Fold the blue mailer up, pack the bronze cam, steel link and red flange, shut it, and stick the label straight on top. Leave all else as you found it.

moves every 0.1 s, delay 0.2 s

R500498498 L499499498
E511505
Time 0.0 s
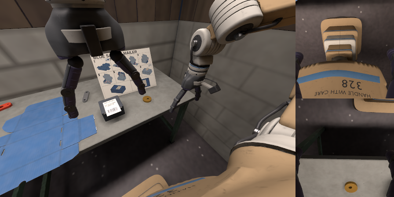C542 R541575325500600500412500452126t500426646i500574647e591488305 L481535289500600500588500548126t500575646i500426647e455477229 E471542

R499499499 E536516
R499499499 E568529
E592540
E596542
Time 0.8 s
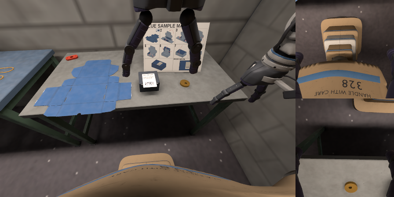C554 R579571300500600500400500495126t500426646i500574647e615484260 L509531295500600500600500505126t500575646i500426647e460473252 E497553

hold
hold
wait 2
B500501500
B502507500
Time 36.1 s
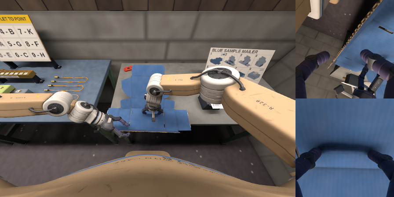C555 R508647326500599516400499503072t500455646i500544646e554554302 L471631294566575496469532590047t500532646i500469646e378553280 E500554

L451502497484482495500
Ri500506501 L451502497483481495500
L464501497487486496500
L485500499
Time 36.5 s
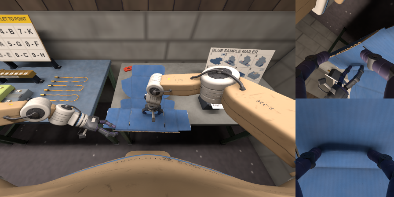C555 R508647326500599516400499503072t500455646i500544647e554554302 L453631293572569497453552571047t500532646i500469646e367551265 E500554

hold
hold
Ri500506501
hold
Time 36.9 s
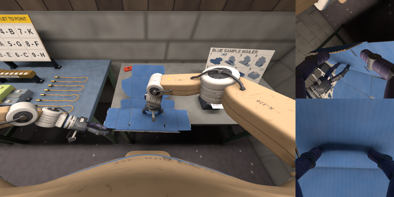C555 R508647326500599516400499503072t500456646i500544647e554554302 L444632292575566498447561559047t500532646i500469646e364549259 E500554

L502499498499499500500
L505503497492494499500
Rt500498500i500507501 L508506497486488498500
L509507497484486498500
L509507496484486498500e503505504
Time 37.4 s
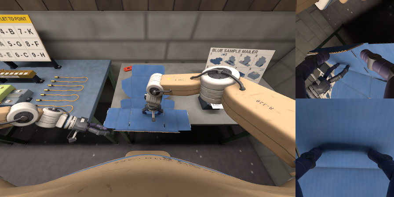C555 R508647326500599516400500503072t500456646i500544647e554554302 L444633292575566498445565553047t500532646i500469646e364550259 E500554

L509507497484487498500
L509507498485488498500
L510506498489491499500
L513504499495495499500
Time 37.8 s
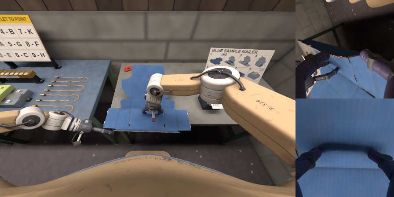C555 R508647326500599516400499503072t500456646i500544646e554555302 L448636291578563498440576524047t500532646i500469646e366553261 E500554

L523503502
L529501507
L526492523499500501500
L519484535498499501500
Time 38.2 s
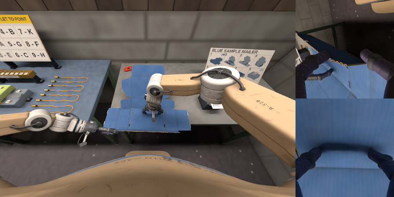C555 R508647326500599516400499503072t500455646i500544646e554555302 L454639291579561498440579511047t500532646i500469646e368557264 E500554

L517484534
Rt500497500 L520487526499500500500
L525490518499503500500e519500524
Rt500497501 L529493512499505500500e522499526
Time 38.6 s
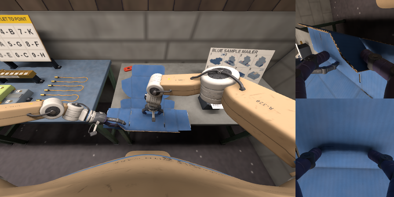C555 R508647326500599516400499503072t500456646i500544646e554555302 L464635303579561497439579508048t500533646i500469646e374558273 E500554

Ri500508501 L532496504499506500500
L531499496499506501500
L529502490499506501500
L526505484499506500500t500498500
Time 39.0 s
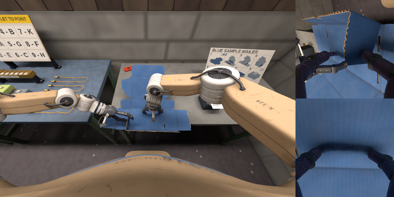C555 R508647326500599516400499503072t500455646i500544646e554554302 L475632308579561491440579511048t500533646i500469646e383558283 E500554

L521508479499505500500
L515508478499503500500
Ri500508502 L509504485
L502500497
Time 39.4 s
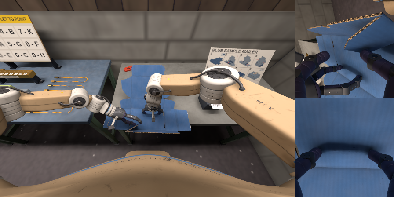C555 R508647326500599516400500503072t500456646i500544646e554554302 L486634302577561483440579514047t500532646i500469646e391562288 E500554

L492494511500498500500
L484490522501496500500t500501500
L479490521501495500500
L477493515501494500500
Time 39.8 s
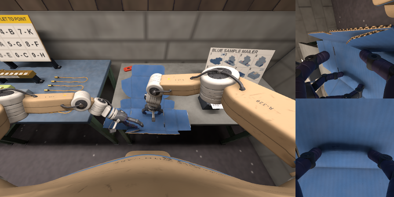C555 R508647326500599516400499503072t500456646i500544647e554554302 L486635301577561483441579514046t500531646i500469646e390563288 E500554

Ri500509501 L473496509502492500500
Rt500496500 L469498503503491500500
L463499500502493500500
L459500504e482489484
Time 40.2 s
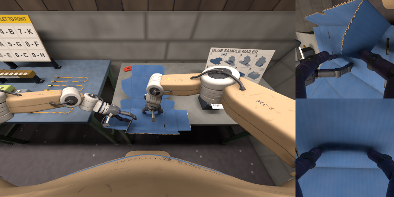C555 R508647326500599516400499503072t500455646i500544647e554554302 L476632308579561492439579510047t500532646i500469646e383559283 E500554

L460506522499498500500e495492498
Ri500510500 L466510538498498500500e509498512
L476510541498499500500
L485508539499499500500
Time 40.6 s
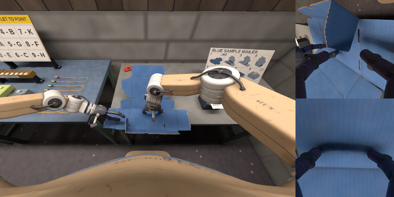C555 R508647326499599516400499503072t500455646i500544647e554555302 L459633313579561498439579507047t500532646i500469646e376556277 E500554

L493508543498498501500
L499507547498498501500
L503506546
Ri500510501 L505504540499498501500
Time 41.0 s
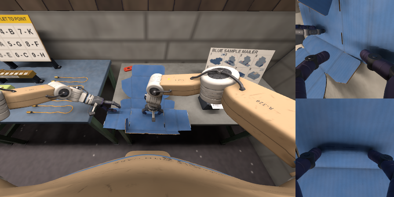C555 R508647326500599516400500503072t500455646i500544646e554555302 L451638331580561498440580503047t500532646i500469646e386558286 E500554

L506501525
L507499511
L507499504
L510499502
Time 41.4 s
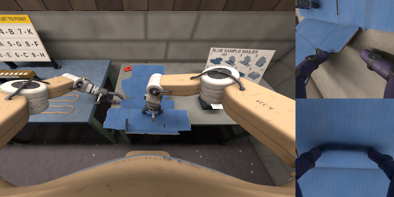C555 R508647326500599516400499503072t500455646i500544646e554554302 L451640347579561498439579500047t500532646i500469646e406563296 E500554

L519498499499499501500
L526495493499499500500
L523487478499499500500
L515479466
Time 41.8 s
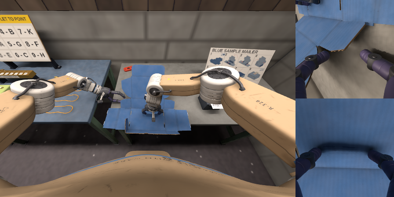C555 R508647326500599516400499503072t500455646i500544646e554554302 L456640349579561498439579499047t500532646i500469646e410563297 E500554

L514478465
L518484472500500500500
L523488480500498500500
Ri500511502 L527491486500496499500
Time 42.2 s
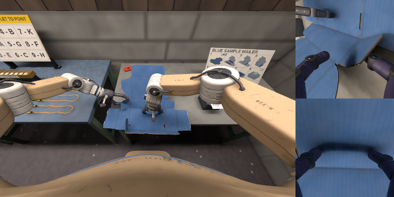C555 R508647326500599516400499503072t500455646i500544646e554554302 L464633338579561499438579498048t500533646i500469646e393559291 E500554

L530495493500496499500
L532499499500496499500
L531504505500495500500t500498500
Ri500511501 L527508511500495500500
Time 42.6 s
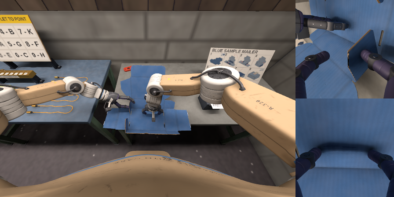C555 R508647326500599516400499503072t500455646i500544647e554555302 L475630332579561503439579495048t500533646i500469646e391561288 E500554

L523512516500495500500
L517513517
L509508511500498500500
L502501503
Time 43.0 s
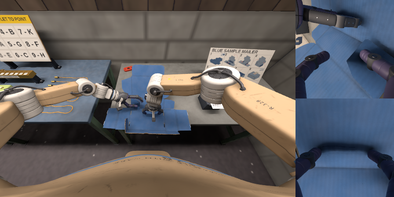C555 R508647326499599516400499502072t500455646i500544647e554554302 L487634337579561508439579491047t500532646i500469646e399566292 E500554

Ri500511500 L492492490501501500500
L484485481501503500500
L479485481500504500500t500501500
R502504497t500495501 L476489486500505500500
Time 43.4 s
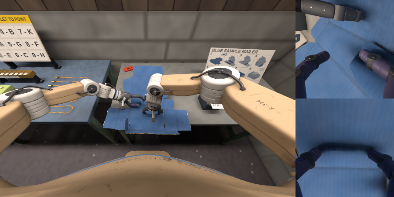C555 R508647326499599516400499502072t500455646i500544647e554554302 L487635338579561508440579490046t500531646i500469646e400567292 E500554

R503484493 L473493492500507500500
R503460489e506469508 L470496496500508500500
R506445484t500506500i500487500e506448510 L464497498500506500500
R509445480t500521497i500464495e507441506 L459499497501504501500t500506500i500494500
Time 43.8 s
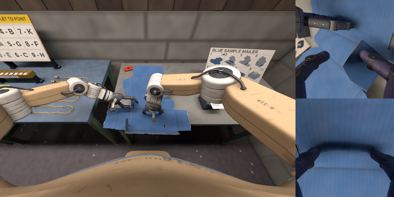C555 R508645324500599516400499502083t500451647i500551647e555553302 L477630332579561503439579495047t500532646i500469646e391562288 E500554

R508465485t500503499i500497499e504463502 L468496490508503506500t500513500i500487500
R504486493t500502499i500496499e500485500 L481494481517504511500
Rt500491501i500513501 L488494477521504513500
L489493478520504513500
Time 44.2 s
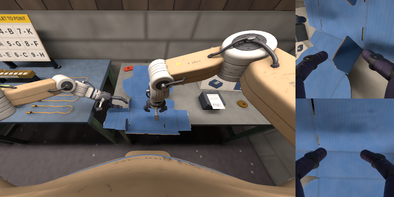C555 R511626318500599517400500502051t500464645i500531646e558533305 L461629330577564501436577503058t500538646i500463647e384557284 E500554

Rt500496500 L493495486512502508500
hold
hold
hold
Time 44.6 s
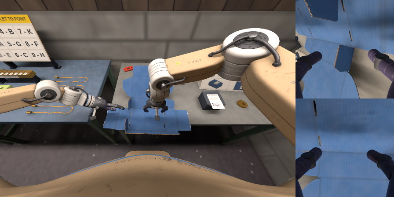C555 R511625318500599516400500502071t500456646i500543647e558533305 L456628322566574516425561525072t500545646i500456646e374553275 E500554

hold
hold
R502499498
hold
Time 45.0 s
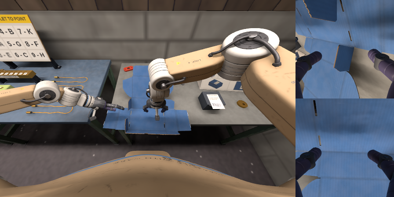C555 R511625318501599516400500502072t500455646i500544647e558533305 L456628322566574516425561525072t500545646i500456646e374553275 E500554

hold
hold
R522496491501493508500t500512500i500488500 L518486494499497509500
R543494482503486517500 L533476490498495517500
R553493477503483521500t500504500i500494500 L540478492498494519500
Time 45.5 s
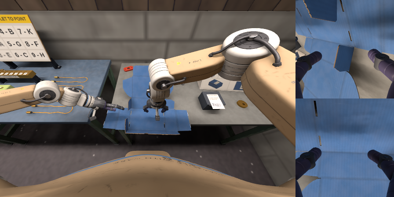C555 R511625318500599516400500502072t500455646i500544647e558533305 L456628322566574516425561525072t500545646i500456646e374553275 E500554

R551495475503483521500t500514497i500478495 L538488496498494518500
R545500474503483521500t500506499i500492499 L539497499498494519500e569483549
R541505471503483521500t500516496i500479494 L542502501498494520500e585482545
R540511469503483521500t500495501i500508502 L538506501499494518500e583487531
